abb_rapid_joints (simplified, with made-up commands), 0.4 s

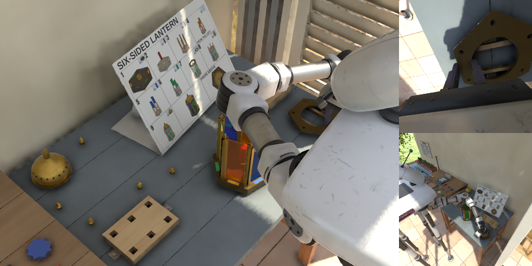R joints 26 90 99 93 90 81 155, 408 -516 27, -1 0 -100, 100 -7 -1, 27. Torso joints 628. Base. Camera 74 600 1123, 41 -56 -72, -80 -60 1
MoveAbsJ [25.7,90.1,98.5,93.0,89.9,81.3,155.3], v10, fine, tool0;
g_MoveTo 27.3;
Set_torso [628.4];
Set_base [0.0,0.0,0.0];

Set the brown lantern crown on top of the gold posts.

MoveAbsJ [24.0,97.1,91.8,94.8,82.7,87.7,146.2], v300, fine, tool0;
g_MoveTo 0.0;
